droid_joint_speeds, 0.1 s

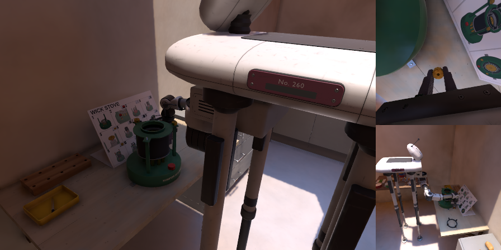R joints 86 85 -98 97 -96 82 -59, 658 -316 58, 1 0 -100, 95 -32 1, 23. Torso joints 689. Base. Camera -98 585 725, 52 -74 -44, -81 -58 3

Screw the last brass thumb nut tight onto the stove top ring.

[0.07, 0.27, 0.47, 0.22, 0.33, 0.43, 0.11, 1.00, -0.002, 0.000, 0.000, 0.00]
